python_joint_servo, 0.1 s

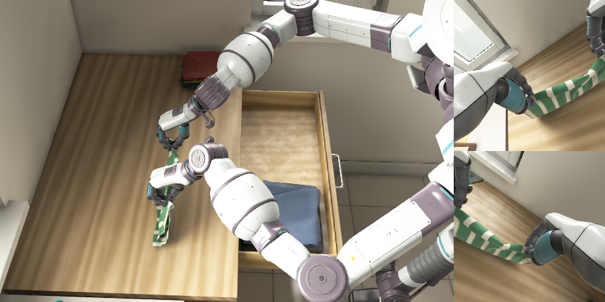R joints 96 44 -88 96 42 -62 66, 836 -178 291, 6 0 -100, 100 -4 6, 0, tips 23 53 151, 30 70 153, 6 65 152. L joints 82 29 -66 92 32 -74 56, 843 41 291, 6 -1 -100, -100 4 -6, 0, tips 23 -53 151, 30 -72 154, 6 -66 152. Torso joints 495. Base. Camera 682 1061 1618, -1 -67 -74, -100 1 1
right.servo_j([1.682, 0.768, -1.534, 1.671, 0.735, -1.088, 1.150])
right.gripper.move(0.000)
right.move_thumb(0.023, 0.053, 0.151)
right.move_index(0.030, 0.070, 0.153)
right.move_middle(0.006, 0.065, 0.152)
left.servo_j([1.424, 0.501, -1.158, 1.597, 0.557, -1.295, 0.974])
left.gripper.move(0.000)
left.move_thumb(0.023, -0.053, 0.151)
left.move_index(0.030, -0.072, 0.154)
left.move_middle(0.006, -0.066, 0.152)
torso.move(0.495)
base.move(0.000, 0.000, 0.000)

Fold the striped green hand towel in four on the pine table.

right.servo_j([1.706, 0.751, -1.524, 1.633, 0.766, -1.085, 1.120])
right.move_thumb(0.025, 0.077, 0.140)
right.move_index(0.029, 0.051, 0.145)
right.move_middle(0.006, 0.060, 0.149)
left.servo_j([1.455, 0.483, -1.146, 1.555, 0.582, -1.296, 0.942])
left.move_thumb(0.026, -0.079, 0.139)
left.move_index(0.029, -0.052, 0.146)
left.move_middle(0.006, -0.062, 0.150)
